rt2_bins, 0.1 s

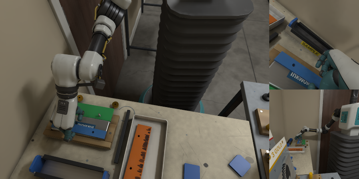R 487 -477 53, 0 0 -100, 98 -19 0, 25, tips 16 19 106, 16 75 108, 6 43 74, -10 40 66, -22 39 59. Base. Camera 707 -260 610, -57 -3 -82, -3 100 -2

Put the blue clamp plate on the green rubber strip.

0 128 128 124 128 128 128 187 128 128 128 128 128 128 128 128 128 128 128 128 128 128 128 128 128 128
